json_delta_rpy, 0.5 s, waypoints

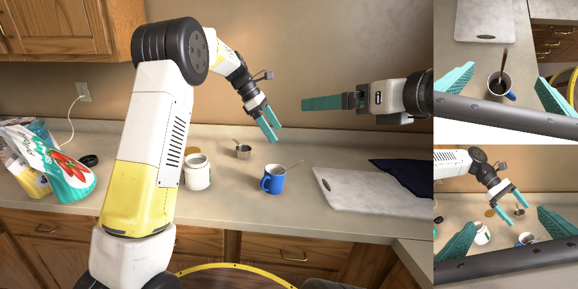R 394 -182 408, 85 42 -32, 45 -89 0, 110. L 603 -118 247, -16 -59 -79, -97 26 1, 110. Camera -46 10 518, 89 11 -45, 12 -99 0

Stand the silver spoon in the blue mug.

{"right": {"position": {"x": 0.1, "y": -0.1, "z": -0.1}}, "left": {"position": {"x": 1.1, "y": 1.4, "z": 6.2}, "rotation": {"roll": -0.1, "pitch": 0.1, "yaw": -0.1}}}
